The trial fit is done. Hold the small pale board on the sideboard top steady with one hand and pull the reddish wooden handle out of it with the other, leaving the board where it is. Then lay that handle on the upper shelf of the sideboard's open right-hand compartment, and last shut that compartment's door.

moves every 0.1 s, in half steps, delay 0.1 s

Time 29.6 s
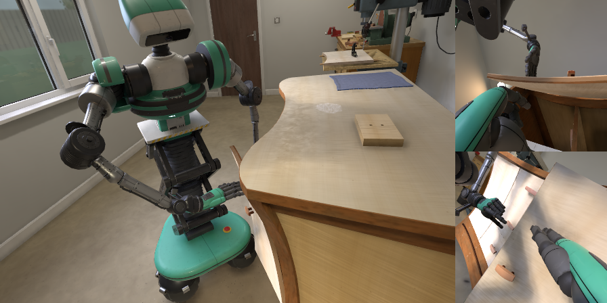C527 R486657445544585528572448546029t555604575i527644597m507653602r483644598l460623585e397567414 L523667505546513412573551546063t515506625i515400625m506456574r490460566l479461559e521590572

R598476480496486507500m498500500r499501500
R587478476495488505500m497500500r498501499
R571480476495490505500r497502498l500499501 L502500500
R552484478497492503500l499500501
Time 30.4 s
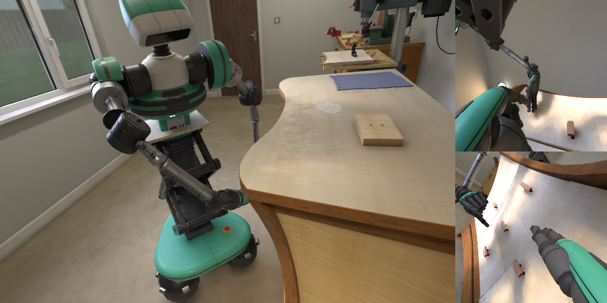C527 R511651438535588531567453558030t555604575i527644597m504654602r482640603l461621587e422563421 L524668505547513413572551546071t515512623i515395623m506456574r490460566l479461559e521590572

hold
hold
hold
Rl498502498
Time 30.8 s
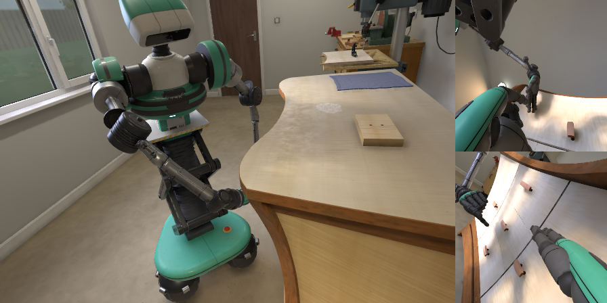C527 R511651438535588531567453558030t555604575i527644597m504654602r483641602l461622586e422563421 L524667505547513413572551546071t515512623i515395623m506456574r490460566l479461559e521590572

R502498498500500500500
Rl497503497
hold
hold
Rl496502496
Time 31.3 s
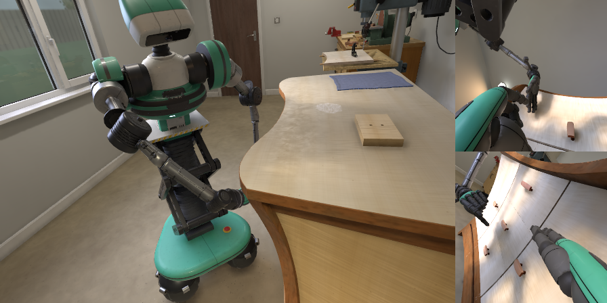C527 R511651438535588531567453558030t555604575i527644597m504654602r483641602l461622586e422563421 L524667505547513413572551546071t515512623i515395623m506456574r490460566l479461559e521590572

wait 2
Rl495503495
R500498498
hold
Rl495503494
Rl495503494
Rl495503494
Rl495503493
Rl495503493
Rl495503493
Rl495504492
Rl495504491
Rl495505490
Rl495505489
Rl495505489
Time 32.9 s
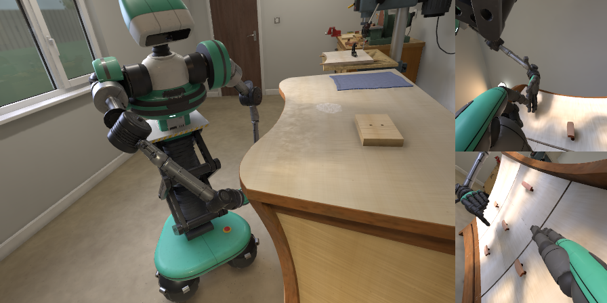C527 R511651438535589531566453559030t555604575i527644597m504654602r483641602l460623585e422563421 L524667505547513413572551546071t515512623i515395623m506456574r490460566l479461559e521590572

R497496497l495505489
R465496490l495503493
R432498485
R412500483l502495508
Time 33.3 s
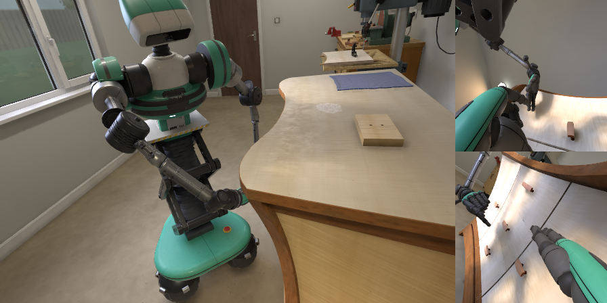C527 R506651437535588531567453558030t555604575i527644597m504654602r483641602l456628575e415561417 L524668505547513413572551546071t515512623i515395623m506456574r490460566l479461559e521590572

R409500484l504496509
R413500485
R423500487l502498504
R455500492l501499502
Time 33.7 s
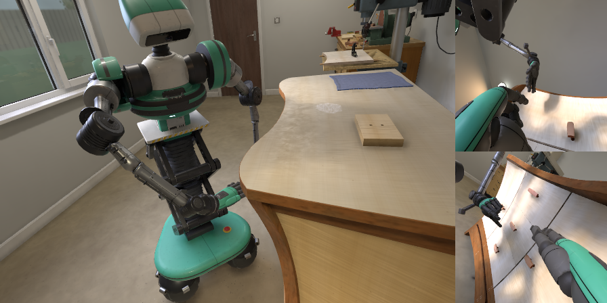C527 R487651434536588530567453558030t555604575i527644597m504654602r483641602l459624583e401557411 L524667505547513413572551546071t515512623i515395623m506456574r490460566l479461559e521590572

hold
R500500500
hold
hold
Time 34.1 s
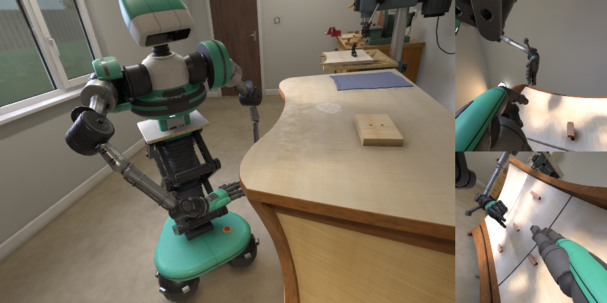C527 R483651433535588531567453558030t555604575i527644597m504654602r483641602l460623585e400557411 L524668505547513413572551546071t515512623i515395623m506456574r490460566l479461559e521590572

hold
hold
hold
hold
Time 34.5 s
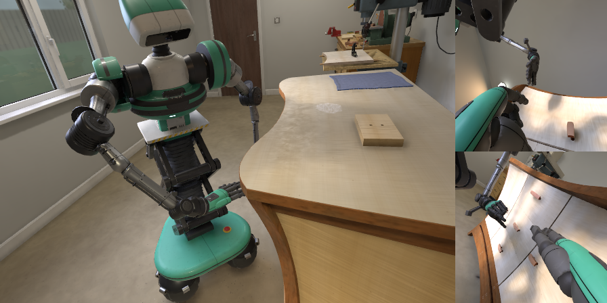C527 R483651433535588531567453558030t555604575i527644597m504654602r483641602l460623585e400557411 L524668505547513413572551546071t515512623i515395623m506456574r490460566l479461559e521590572

hold
hold
hold
hold
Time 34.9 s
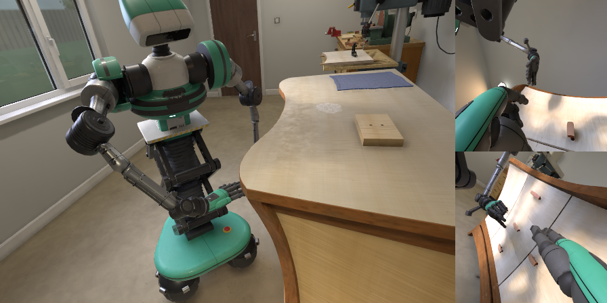C527 R483651433535588531567453558030t555604575i527644597m504654602r483641602l460623585e400557411 L524668505547513413572551546071t515512623i515395623m506456574r490460566l479461559e521590572

done
